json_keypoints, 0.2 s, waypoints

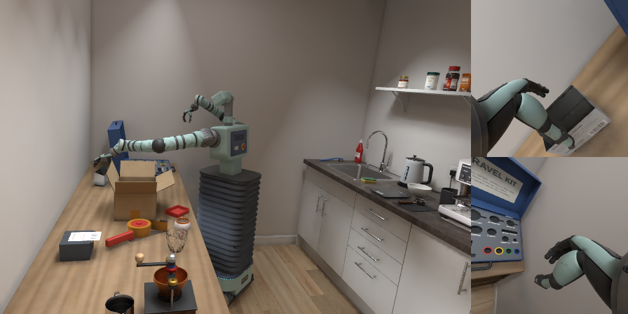R 502 -136 398, 0 0 -100, 100 0 0, 34, tips 12 16 104, 18 62 105, 3 62 105. L 601 591 116, 14 10 -98, -79 -58 -17, 81, tips 13 12 103, 17 -90 104, 4 -91 105. Base. Camera -1180 2030 733, 48 -85 -21, -86 -50 9
{"right": {"points": [501.9, -136.2, 517.5, 474.8, -136.2, 397.6, 528.5, -136.3, 397.5], "thumb": [12.3, 16.1, 104.4], "index": [17.6, 62.4, 105.1], "middle": [3.4, 62.5, 105.1]}, "left": {"points": [584.5, 578.5, 233.8, 561.4, 561.3, 106.9, 641.3, 619.8, 124.3], "thumb": [12.9, 11.8, 102.8], "index": [17.4, -90.5, 103.7], "middle": [3.7, -90.7, 104.7]}, "base": [0.0, 0.0, 0.000]}

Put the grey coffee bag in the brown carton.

{"right": {"points": [501.9, -136.1, 517.5, 474.7, -136.3, 397.6, 528.8, -136.3, 397.5], "thumb": [12.4, 15.6, 104.3], "index": [18.4, 61.9, 105.4], "middle": [3.4, 62.9, 105.3]}, "left": {"points": [583.5, 577.7, 204.4, 560.6, 560.6, 77.5, 640.5, 619.2, 95.1], "thumb": [13.1, 12.2, 102.9], "index": [17.5, -90.8, 103.7], "middle": [3.7, -91.0, 104.3]}, "base": [0.1, -0.2, 0.000]}
